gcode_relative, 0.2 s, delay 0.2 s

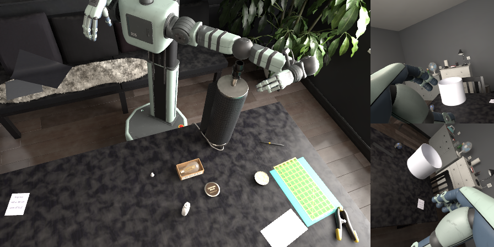R 435 45 640, 0 0 -100, 100 0 0, 81, tips 13 -10 103, 18 89 104, 3 90 105, -11 90 102. L 331 635 554, 37 -72 -59, -85 -1 -52, 49, tips 13 -9 104, 20 -71 106, 5 -71 105, -9 -34 56. Camera 1054 625 1200, -56 -20 -81, -42 90 7

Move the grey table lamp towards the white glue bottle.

T2 G91 G1 X-10.2 Y-0.1 Z-10.9 A-3.7 B-0.4 C-2.1 S49.4
